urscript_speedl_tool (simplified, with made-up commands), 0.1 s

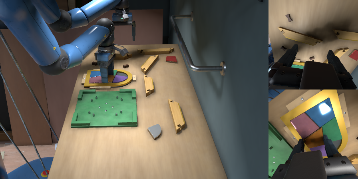R -125 636 1185, 0 100 0, 27 0 96, 61. L -63 558 1438, 0 100 0, 100 0 2, 94. Base. Camera 668, -1 51 86, 100 1 0

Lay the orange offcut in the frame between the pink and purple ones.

right: speedl(in_tool([0.000, 0.000, 0.000, 0.00, 0.00, 0.00]), a=5)
right: rq_move(49)
left: speedl(in_tool([0.000, 0.000, 0.000, 0.00, 0.00, 0.00]), a=5)
left: rq_move(0)
set_base([0.000, 0.000, 0.00])
